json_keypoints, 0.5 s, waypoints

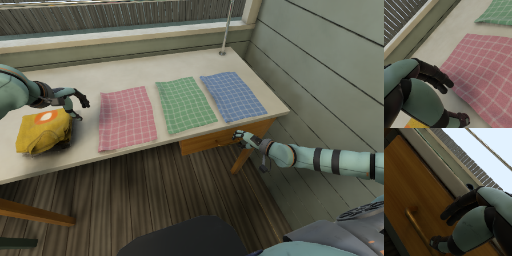R 422 -343 780, 45 22 -87, 78 37 50, 27, tips 13 19 104, 18 59 106, 3 59 105. L 573 202 972, -3 -13 -99, -97 24 0, 43, tips 13 -12 104, 18 -67 106, 3 -67 105. Base. Head -17 46. Camera 134 -24 1360, 57 -20 -80, -29 -96 4
{"right": {"points": [368.4, -369.4, 884.0, 403.9, -351.9, 768.3, 440.7, -334.6, 791.7], "thumb": [12.5, 19.5, 104.3], "index": [17.6, 58.8, 105.7], "middle": [3.4, 59.3, 105.3]}, "left": {"points": [576.7, 217.6, 1090.5, 542.2, 209.3, 971.6, 603.5, 194.2, 971.6], "thumb": [12.7, -11.6, 104.4], "index": [18.1, -67.3, 105.5], "middle": [3.4, -67.5, 105.4]}, "base": [0.0, 0.0, 0.000], "head": [-0.298, 0.801]}

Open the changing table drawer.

{"right": {"points": [393.8, -356.7, 833.3, 429.2, -339.5, 717.5, 466.3, -322.1, 741.0], "thumb": [12.8, 20.0, 104.3], "index": [17.6, 58.9, 105.7], "middle": [3.4, 58.6, 105.3]}, "left": {"points": [576.9, 217.5, 1090.3, 542.2, 209.3, 971.4, 603.9, 194.1, 971.4], "thumb": [12.9, -12.1, 104.4], "index": [18.1, -67.5, 105.5], "middle": [3.4, -66.7, 105.4]}, "base": [-0.1, 0.0, 0.000]}
